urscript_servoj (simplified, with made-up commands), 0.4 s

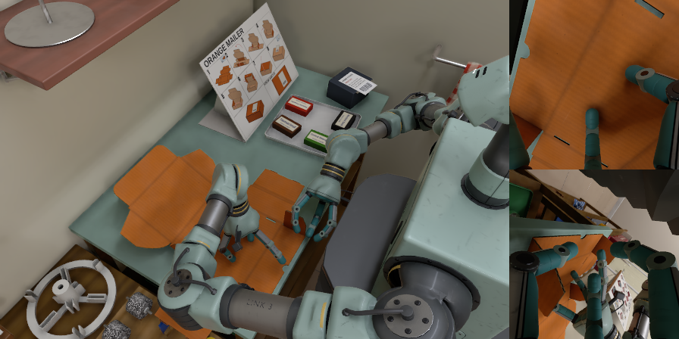R joints 24 54 -56 131 -110 52 123, 283 -60 72, -4 85 -53, -3 53 85, 44, tips 0 -30 147, 26 15 147, -26 15 147. L joints 66 15 -86 92 -141 119 96, 405 34 20, -24 8 -97, 51 86 -6, 107, tips 0 48 146, 88 -51 135, -29 -20 143. Torso joints 406. Base. Camera 136 451 933, 33 -55 -76, -86 -51 -1
right: servoj([0.4127, 0.9467, -0.9764, 2.2865, -1.9162, 0.9118, 2.1451])
right: rq_move(177)
right: set_thumb([0.000, -0.030, 0.147])
right: set_index([0.026, 0.015, 0.147])
right: set_middle([-0.026, 0.015, 0.147])
left: servoj([1.1573, 0.2572, -1.5019, 1.6110, -2.4527, 2.0742, 1.6750])
left: rq_move(62)
left: set_thumb([0.000, 0.048, 0.146])
left: set_index([0.088, -0.051, 0.135])
left: set_middle([-0.029, -0.020, 0.143])
set_torso([0.406])
set_base([0.000, 0.000, 0.0000])

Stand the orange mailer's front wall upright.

right: servoj([0.4552, 0.8912, -0.9759, 2.2286, -1.8955, 0.9403, 2.1254])
right: rq_move(176)
left: servoj([1.1272, 0.2694, -1.4991, 1.6089, -2.4459, 2.0658, 1.6698])
left: rq_move(49)
left: set_thumb([0.000, 0.047, 0.147])
left: set_index([0.089, -0.051, 0.135])
left: set_middle([-0.041, -0.024, 0.146])
set_base([0.000, 0.000, 0.0003])
